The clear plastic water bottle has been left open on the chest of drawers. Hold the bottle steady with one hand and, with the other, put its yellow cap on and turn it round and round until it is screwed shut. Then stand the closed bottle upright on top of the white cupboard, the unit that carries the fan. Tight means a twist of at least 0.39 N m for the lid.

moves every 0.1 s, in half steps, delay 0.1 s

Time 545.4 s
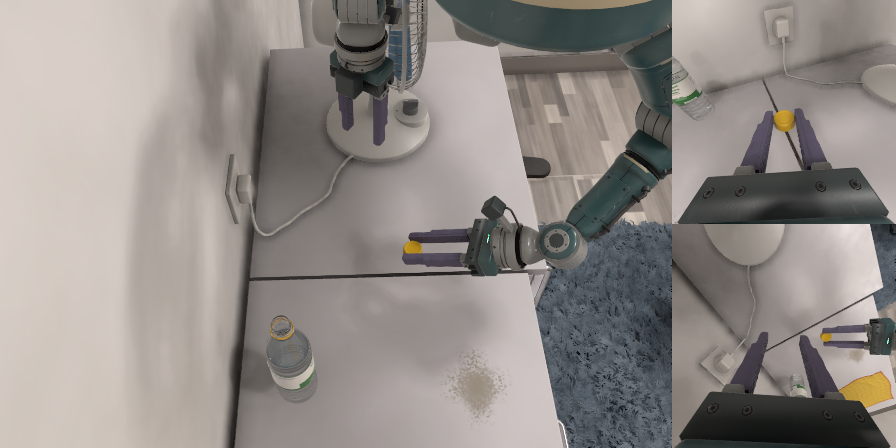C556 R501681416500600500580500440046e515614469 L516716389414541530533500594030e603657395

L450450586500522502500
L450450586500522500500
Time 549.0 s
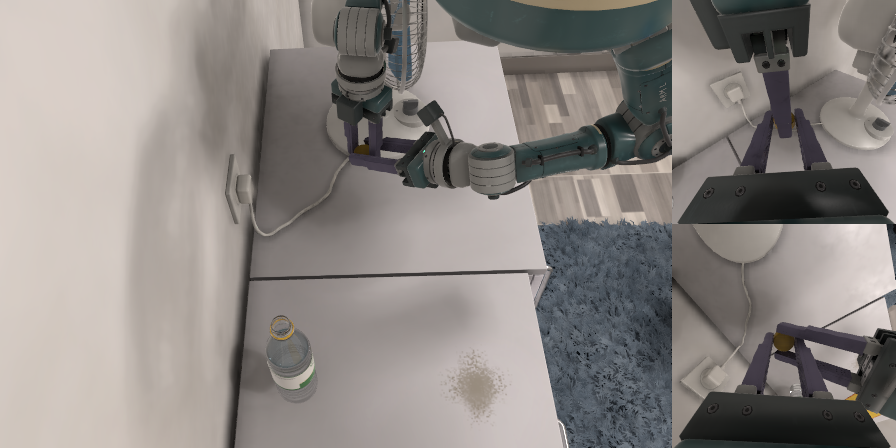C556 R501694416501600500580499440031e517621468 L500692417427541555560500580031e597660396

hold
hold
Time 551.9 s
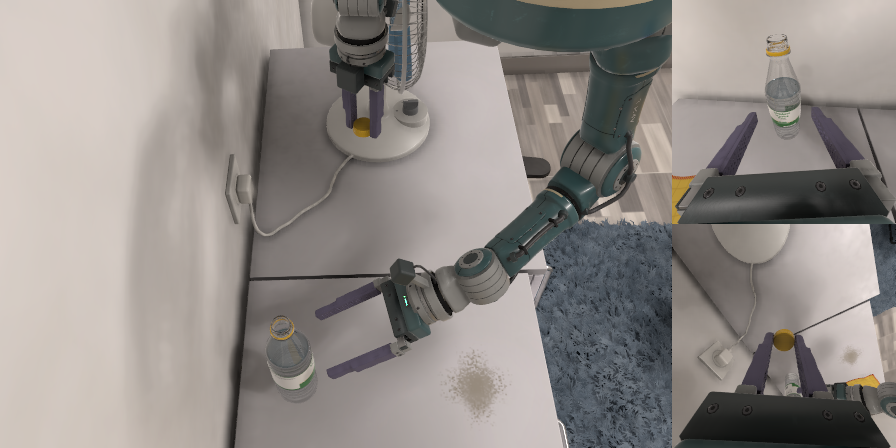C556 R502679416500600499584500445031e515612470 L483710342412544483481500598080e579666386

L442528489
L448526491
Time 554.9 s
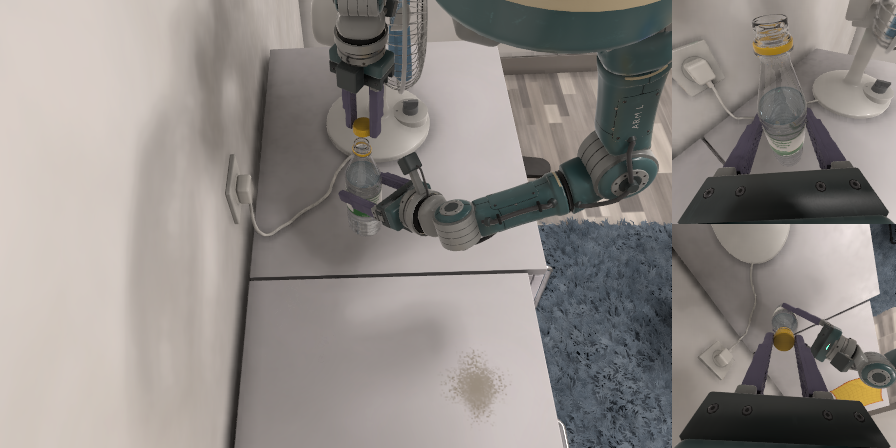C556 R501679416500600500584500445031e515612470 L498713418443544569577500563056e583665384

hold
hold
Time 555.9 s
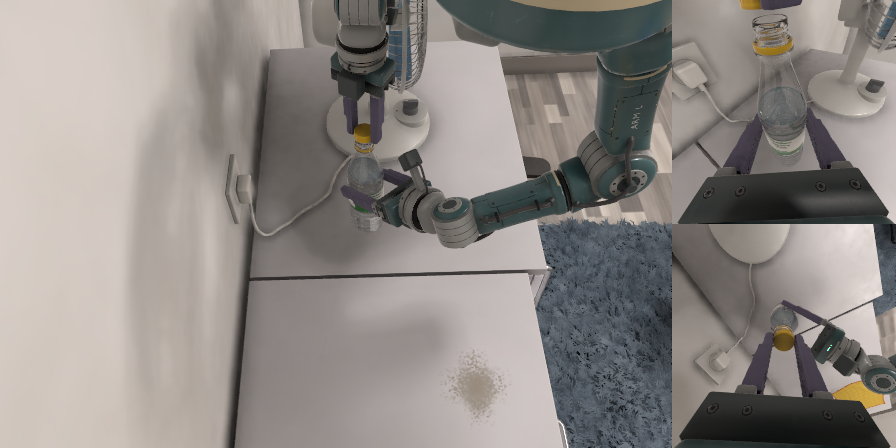C556 R502682417500600499584500445031e515614470 L499713419445544571579500562056e583665384

hold
hold
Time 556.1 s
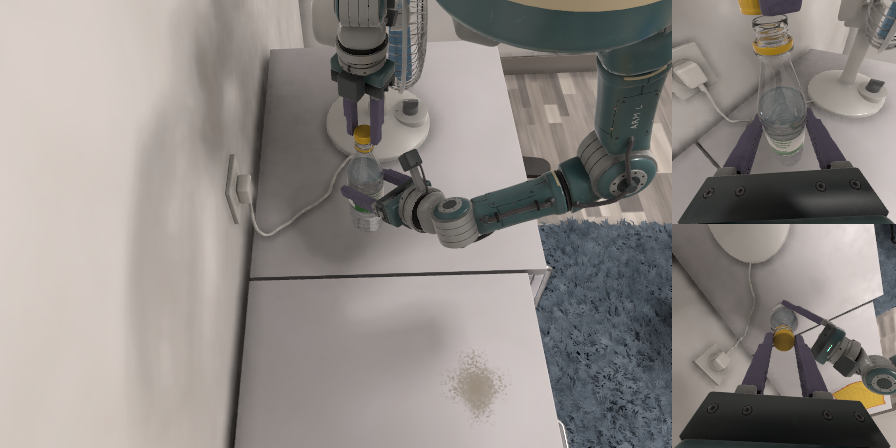C556 R502683416500600499584500445031e515615470 L499713419445544571579500562056e583665384

R500502502
R500504502
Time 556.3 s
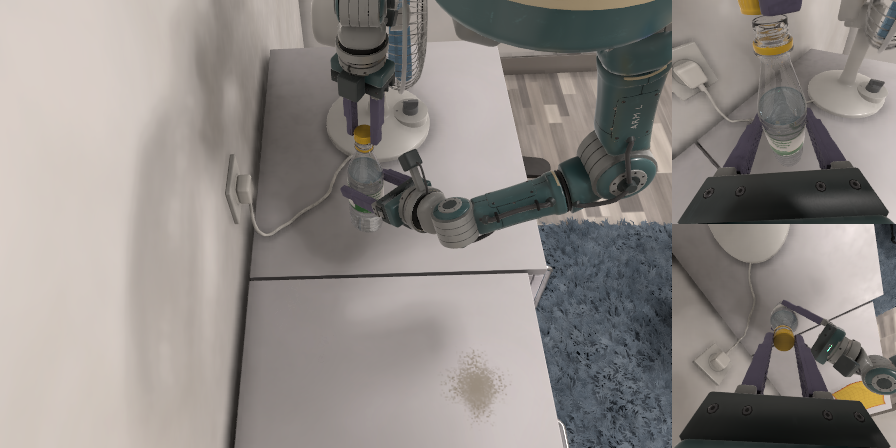C556 R502683416500600499584500445031e515615470 L499713419445544571579500562056e583665384

R500506502
R500508500
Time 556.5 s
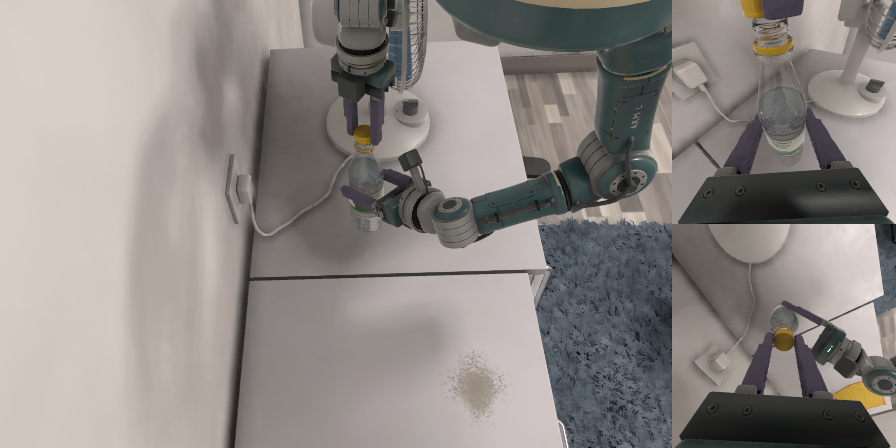C556 R502683417500600499584500445031e515615470 L499713419445544571579500562056e583665384

R500508500
R500506498
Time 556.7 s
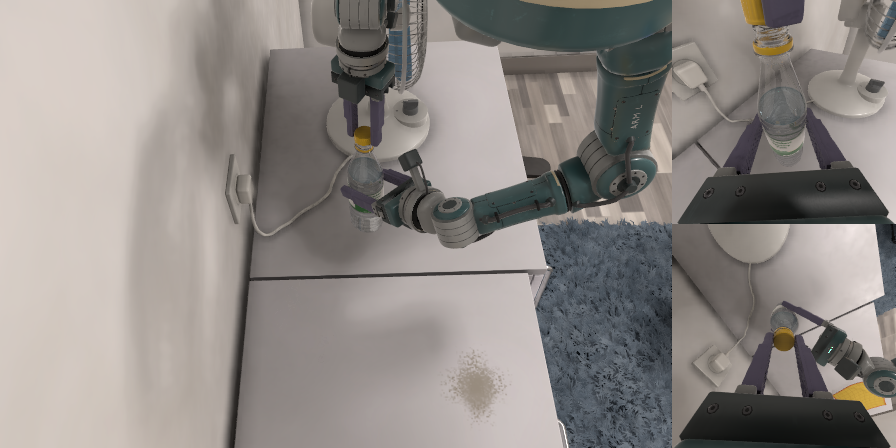C556 R502684417500600499584500445031e515615470 L499713419445544571579500562056e583665384

hold
hold
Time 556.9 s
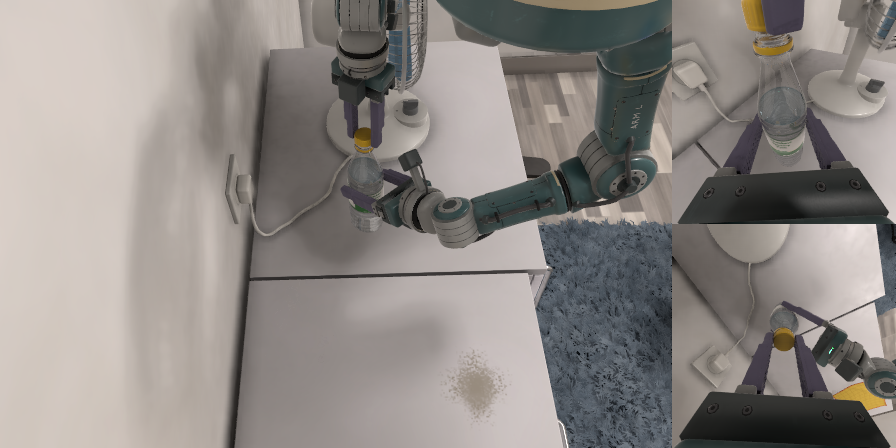C556 R502684417500600499584500445031e515615470 L499713419445544571579500562056e583665384

hold
R498504500
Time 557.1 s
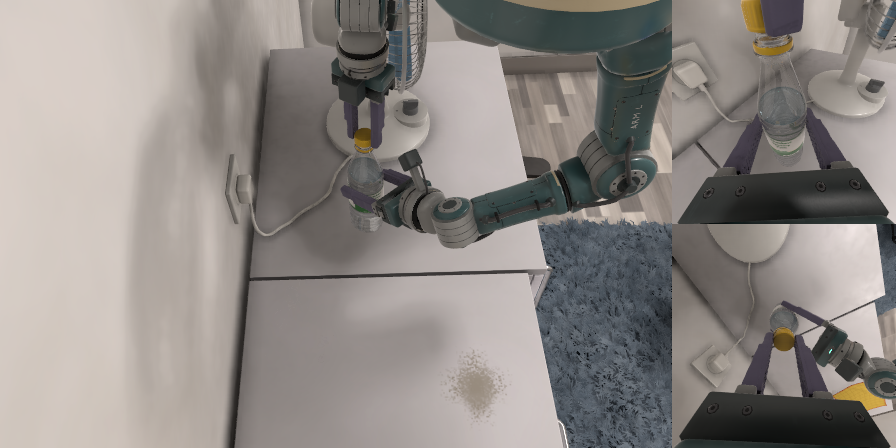C556 R502684416500600499584500445031e515616470 L499713419445544571579500562056e583665384

R498508502
R500508500
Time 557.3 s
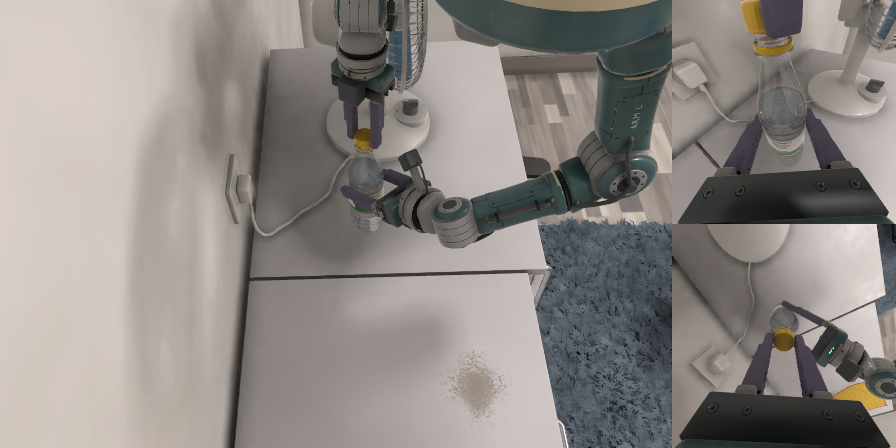C556 R502685416500600499584500445031e515616470 L499713419445544571579500562056e583665384

R500504500502506500500
R500502500502542500500
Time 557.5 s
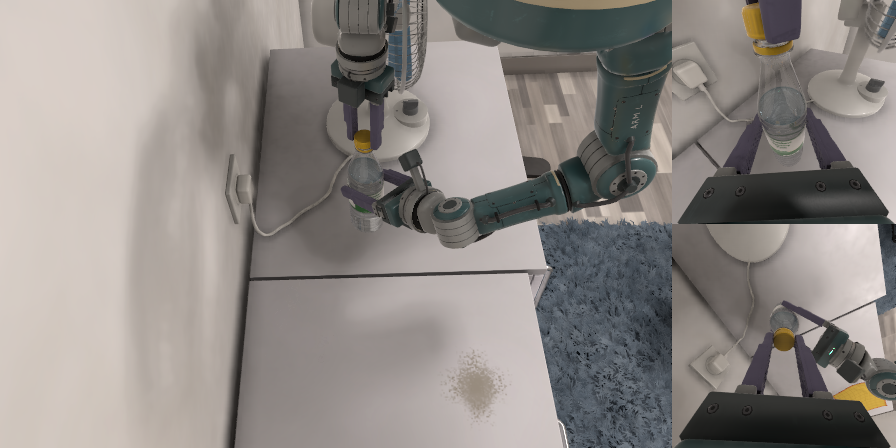C556 R502686416500600499584500445031e515616470 L499713419445544571579500562056e583665384

R500502500500584500500
R500502502500610500500
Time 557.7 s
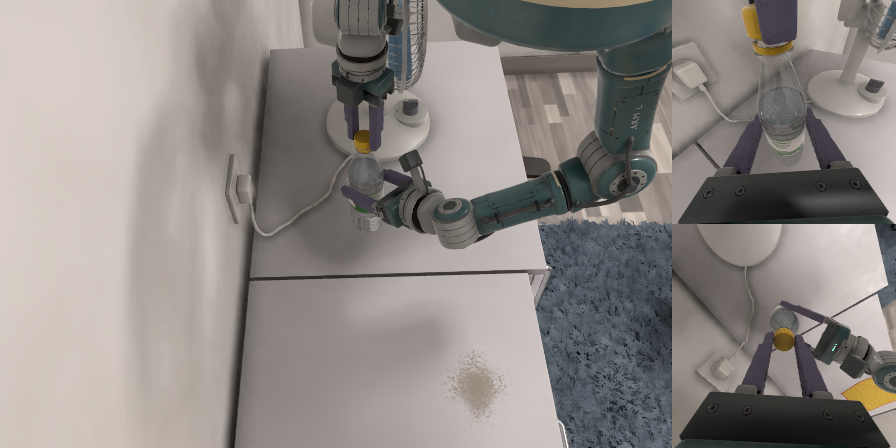C556 R502685416500600500573500432031e516616469 L499713419445544571579500562056e583665384

R500502502500614498500
R500502500500616498500
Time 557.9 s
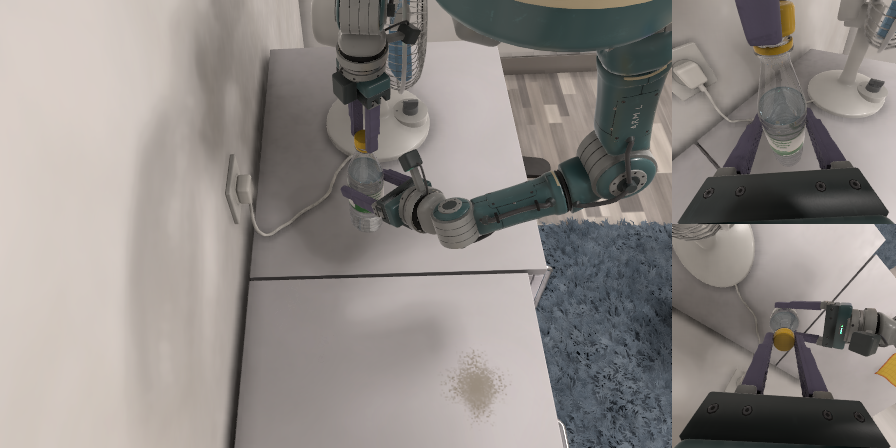C556 R502686416500600500543500410031e516616470 L499713419445544571579500562056e583665384

R500502500500618500500
R500502500502616500500
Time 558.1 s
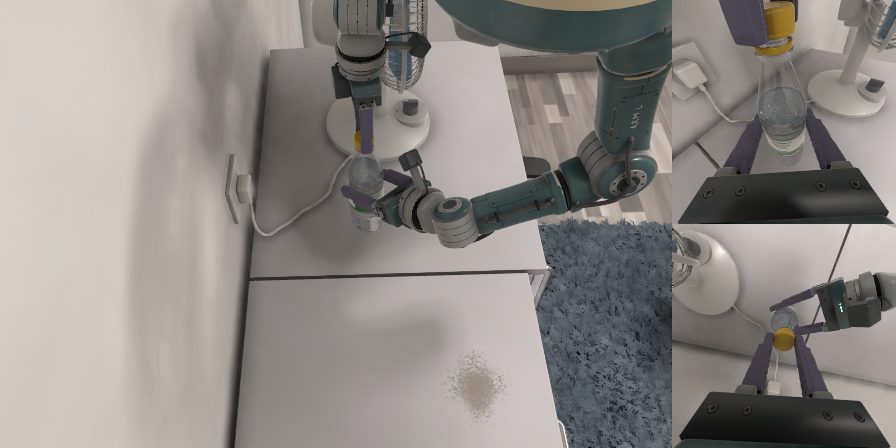C556 R502686417500600500505500400031e516617470 L499713419445544571579500562056e583665384

R500502500500614500500
R500502502500614500500
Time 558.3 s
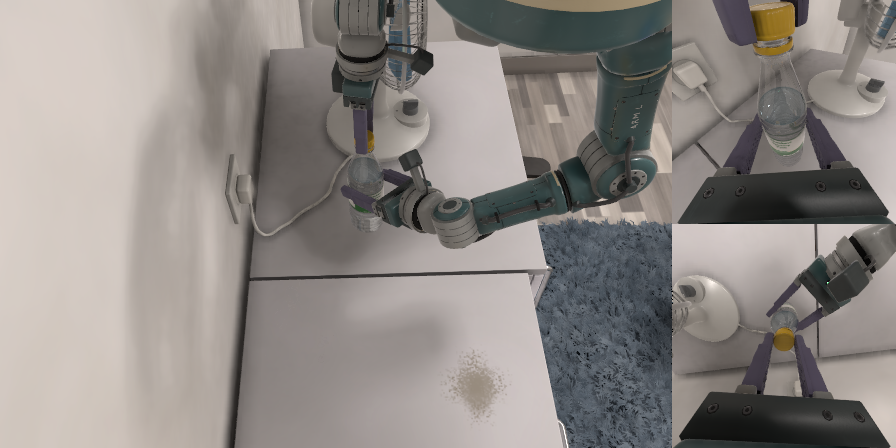C556 R502686416500600500458500409031e516617470 L499713419445544571579500562056e583665384

R500502502500614500500
R500502500500614500500 L500498498502498500500
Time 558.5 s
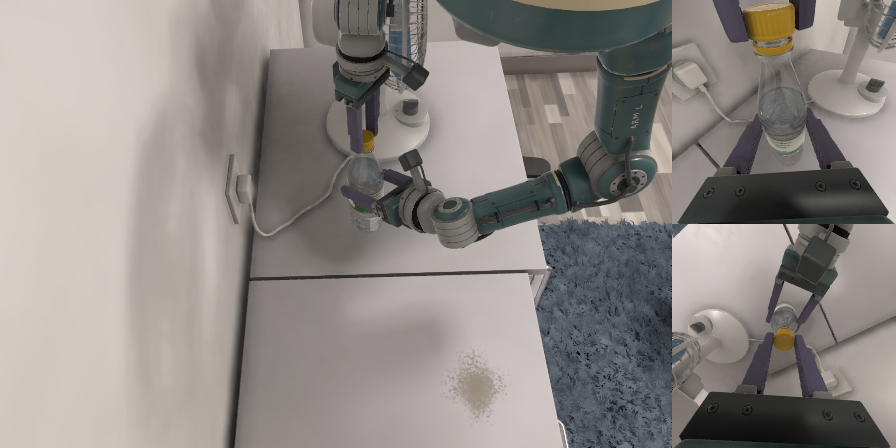C556 R502686416500600500434500425031e516618470 L499713419444544571579501562056e583665384

R500502500502616500500
R500502500502616500500e504514498
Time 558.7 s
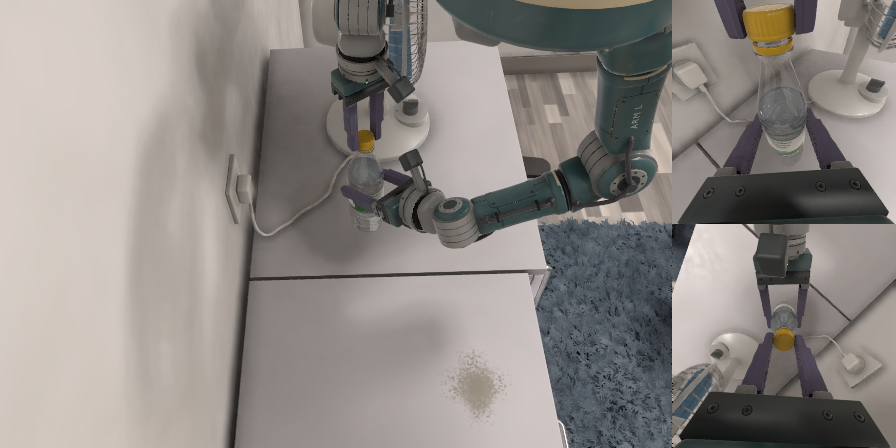C556 R502686416500600500406500465031e516618470 L499713419444544570578500562056e583665384

R498502502500616500500
R500502502500614500500
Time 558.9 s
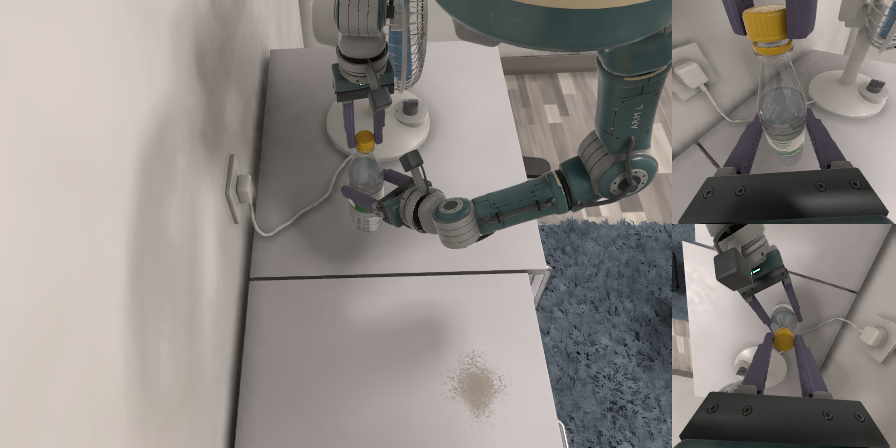C556 R502686416500600500400500504031e516620470 L499713419444544570578500562056e583665384

R500502502500614500500
R500502502502614500500
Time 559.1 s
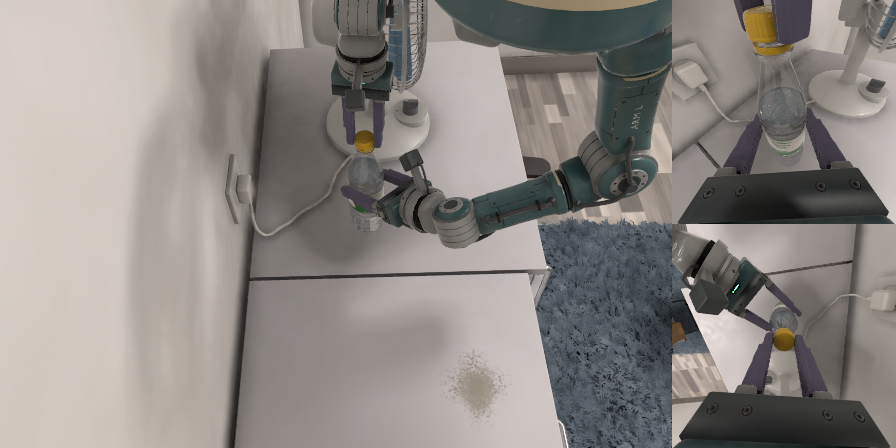C556 R502686416500600499409500541031e516621470 L499713419444544570578501562056e583665384

R500502502502616500500
R500502502502614500500
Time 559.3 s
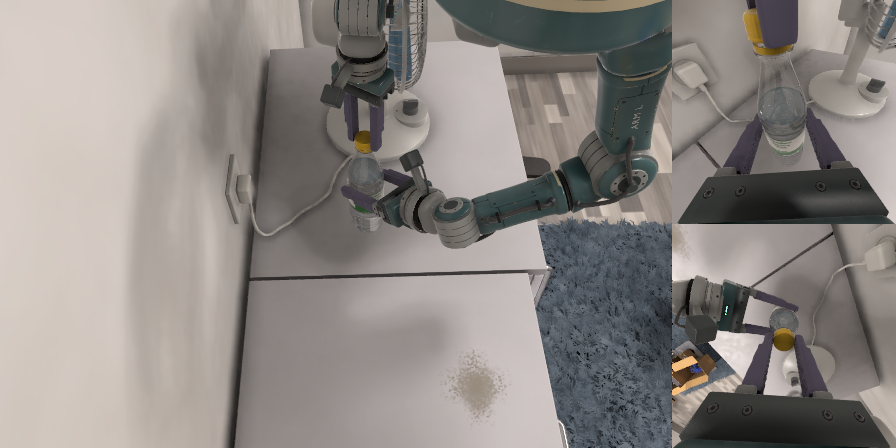C556 R502686416500600499432501573031e517621470 L499713419444544570578500562056e583665384

R500502502502614500500
R500502502502614500500
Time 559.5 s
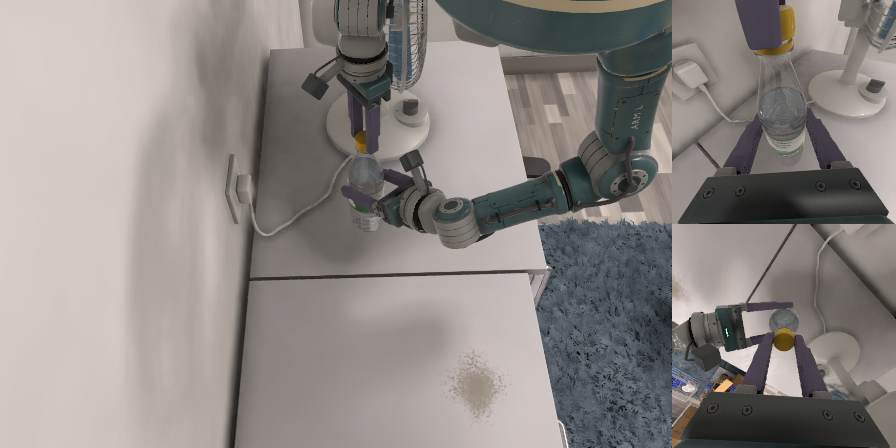C556 R502686416500600499464501593031e517622470 L499713419444543570578500562056e583665384

R500502502502614500500
R500502502502616500500
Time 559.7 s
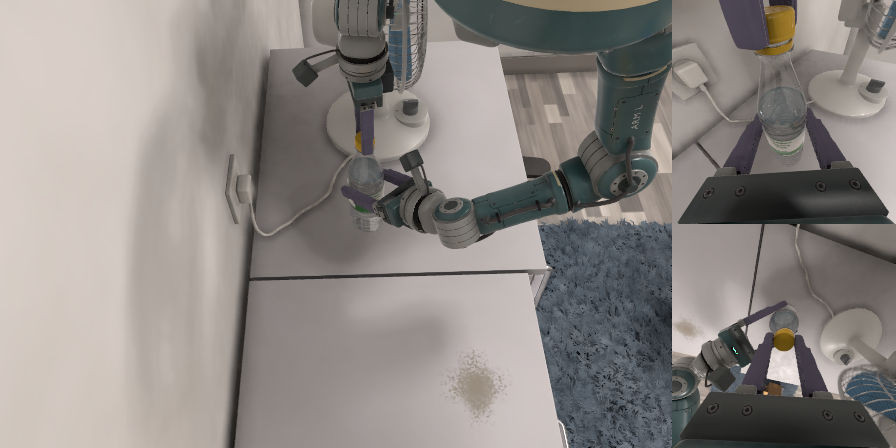C556 R502686416500600499492501600031e517623470 L499713419444543570578500562056e583665384

R500502502502616500500
R498502502502616500500
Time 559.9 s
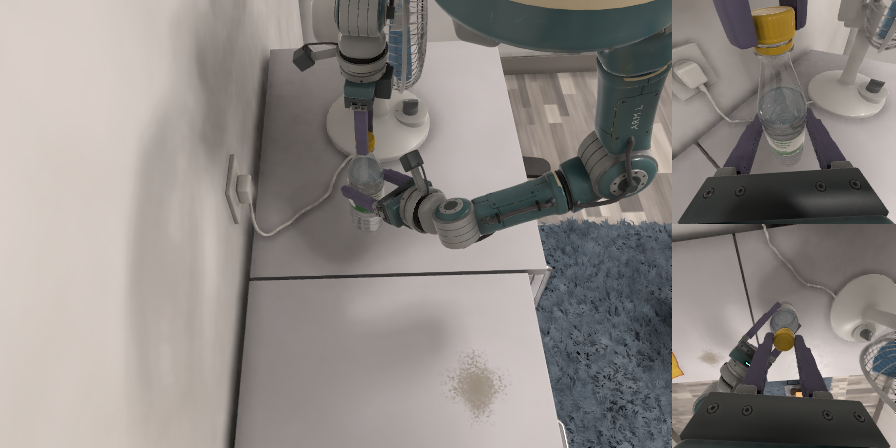C556 R502686416500600499530501595031e517624470 L499713420444543571579500562056e583665384

R500502500500610500500 L498498498500498500500
R500502500500576498500
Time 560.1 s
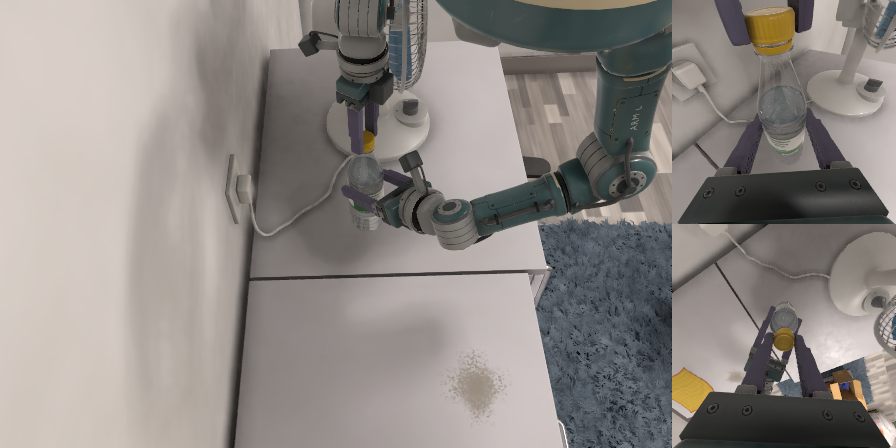C556 R502686417500600500562500578031e517624470 L499713419446544572580500561055e583665384

R498500500500538498500
R498500500
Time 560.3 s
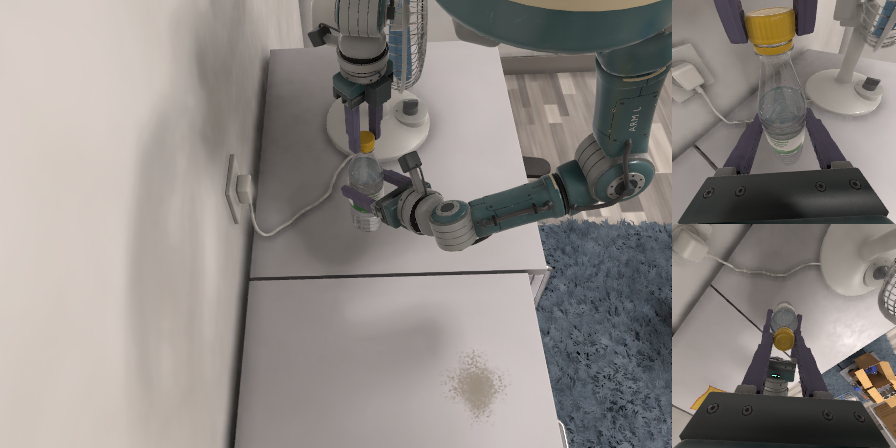C556 R502686417500600500577500564031e518625470 L499713419447544572581500559056e582666383

hold
L498498498500490500500
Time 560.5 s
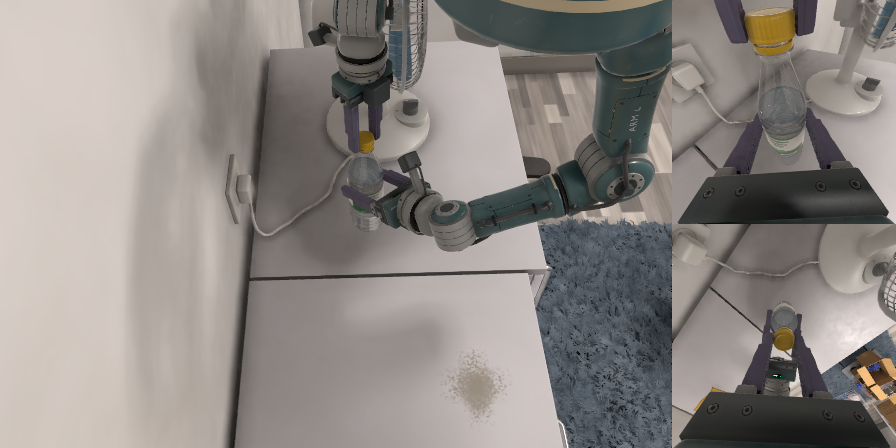C556 R502686416500600500578500563031e518625470 L499713419447544572581500559056e582666383

L498498498500488500500
hold
